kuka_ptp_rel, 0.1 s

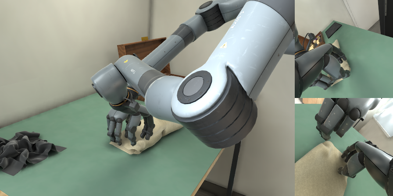R joints 68 15 -99 68 103 -26 -37, 503 122 797, -2 -1 -100, 2 100 -1, 31, tips 17 24 123, 26 75 125, 6 68 124, -13 41 65. L joints 7 46 -31 111 77 -73 -66, 406 166 845, -1 0 -100, 16 99 -1, 36, tips 16 -20 124, 26 -73 124, 6 -73 125, -13 -40 67. Torso joints 761. Base. Camera 43 745 1224, 48 -81 -34, -85 -52 4

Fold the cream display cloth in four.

R: PTP_REL {A1 -0.13, A2 0.06, A3 0.18, A4 -0.15, A5 0.11, A6 -0.15, A7 -0.34}
R: GRIP(2.3)
R: SET_thumb({thumb_x 1.0, thumb_y 9.5, thumb_z -3.0})
R: SET_index({index_x 0.0, index_y -5.1, index_z -0.9})
R: SET_middle({middle_x 0.0, middle_y -5.3, middle_z -2.0})
R: SET_ring({ring_x 0.0, ring_y 0.1, ring_z -2.6})
